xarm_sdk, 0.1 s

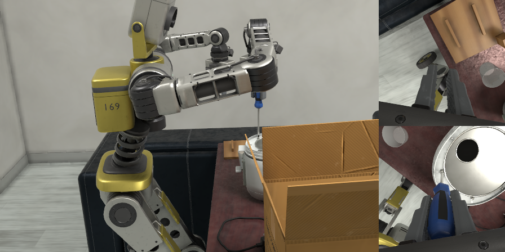R 380 42 322, -2 2 -100, 74 -68 -3, 24. L 290 390 243, -1 0 -100, 69 -73 0, 15. Base. Camera 128 -1618 817, 1 94 -33, 100 -4 -7
right.set_servo_cartesian([379.9, 41.7, 322.0, -178.5, -0.2, 47.4])
right.set_gripper_position(185)
left.set_servo_cartesian([290.2, 390.5, 242.9, -179.8, 0.3, 43.5])
left.set_gripper_position(112)
base.move(0.0, 0.0, 0.0)

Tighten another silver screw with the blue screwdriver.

right.set_servo_cartesian([376.8, 47.2, 316.9, -180.9, 0.3, 40.5])
right.set_gripper_position(0)
left.set_servo_cartesian([290.3, 390.5, 242.9, -179.8, 0.3, 43.5])
